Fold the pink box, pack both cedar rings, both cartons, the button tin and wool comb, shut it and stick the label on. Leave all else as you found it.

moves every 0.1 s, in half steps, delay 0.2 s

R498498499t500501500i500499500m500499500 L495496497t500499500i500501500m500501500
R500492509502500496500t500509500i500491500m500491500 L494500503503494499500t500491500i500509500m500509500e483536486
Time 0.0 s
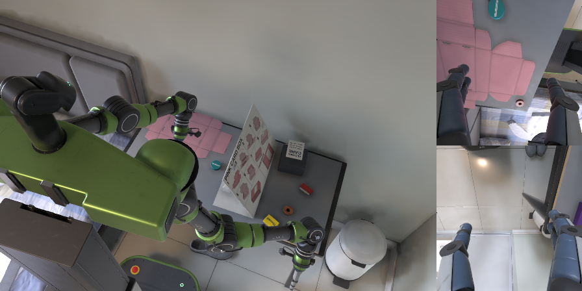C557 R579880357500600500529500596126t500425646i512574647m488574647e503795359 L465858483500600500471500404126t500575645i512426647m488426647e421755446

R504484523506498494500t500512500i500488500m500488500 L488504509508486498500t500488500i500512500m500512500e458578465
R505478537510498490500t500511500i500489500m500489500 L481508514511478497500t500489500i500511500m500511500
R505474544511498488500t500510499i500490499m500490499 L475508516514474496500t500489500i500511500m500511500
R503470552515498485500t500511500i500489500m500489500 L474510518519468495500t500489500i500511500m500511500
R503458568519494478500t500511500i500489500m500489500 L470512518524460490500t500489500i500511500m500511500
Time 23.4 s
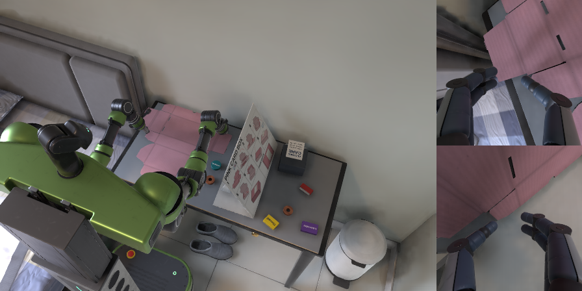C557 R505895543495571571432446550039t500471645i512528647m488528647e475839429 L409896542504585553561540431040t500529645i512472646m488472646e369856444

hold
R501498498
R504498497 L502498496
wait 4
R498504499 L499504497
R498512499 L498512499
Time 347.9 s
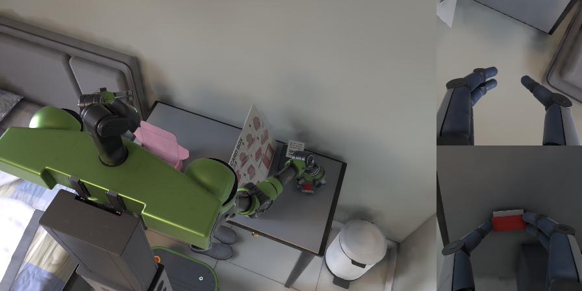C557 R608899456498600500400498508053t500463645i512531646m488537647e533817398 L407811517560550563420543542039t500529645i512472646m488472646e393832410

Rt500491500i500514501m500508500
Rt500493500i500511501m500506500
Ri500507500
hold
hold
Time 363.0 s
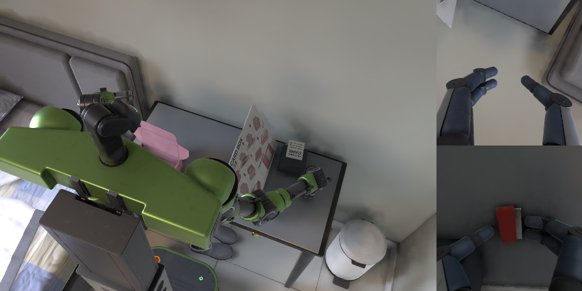C557 R607905456501600499486500401046t500468630i512531631m488531631e539817392 L407811517560550563420543542039t500529645i512472646m488472646e393832410

R498500499
R498500499
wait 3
R498500499
R498504499
hold
R498504499
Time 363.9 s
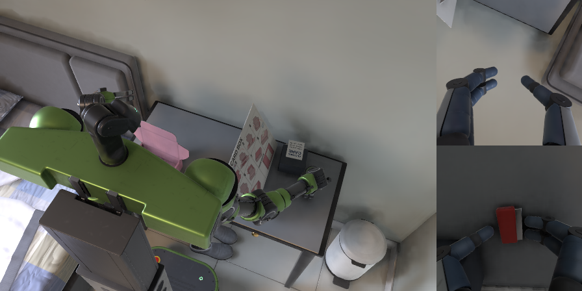C557 R607905456501600500486500401046t500468630i512531631m488531631e539817392 L407811517560550563420543542039t500529645i512472646m488472646e393832410

R499502497
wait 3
Rt500505500i500495500m500495500
R499500497
Ri500495500m500495500
Rt500505500i500495500m500495500
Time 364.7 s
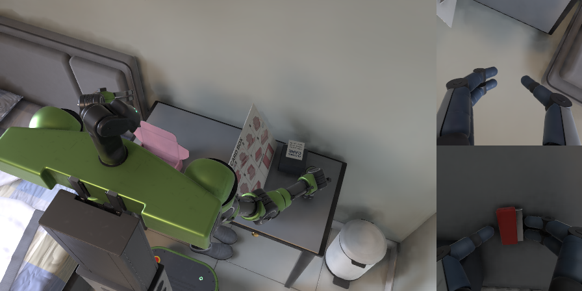C557 R607906456501600500486500401044t500468629i512530631m488530631e540816392 L407811517560550563420543542039t500529645i512472646m488472646e393832410

Rt500505500i500495500m500495500
Ri500495500m500495500
Rt500501500i500499500m500499500
Rt500502499i500499499m500498499
Rt500504498i500498498m500497498
hold
Rt500505499i500497499
Rt500504499
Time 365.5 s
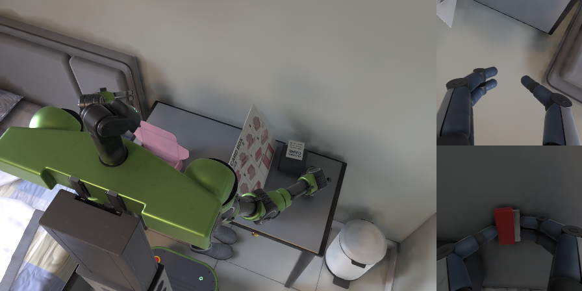C557 R607906456501600500486500401031t500475629i512523630m488523631e540816392 L407811517560550563420543542039t500529645i512472646m488472646e393832410

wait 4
R498500499
hold
hold
hold
R498494499
R498490499
R498482499
R498476499
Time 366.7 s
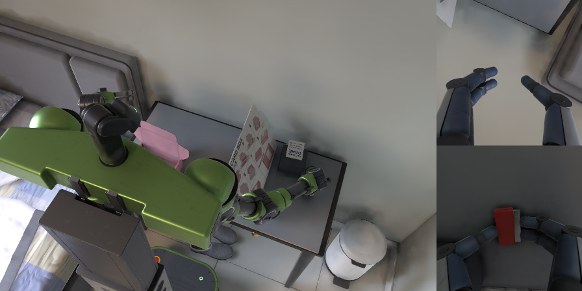C557 R607906456501600500486500401031t500475629i512523630m488523630e540816392 L407811517560550563420543542039t500529645i512472646m488472646e393832410

R498474499
R498472499
R499470497
R499470497
R499468497
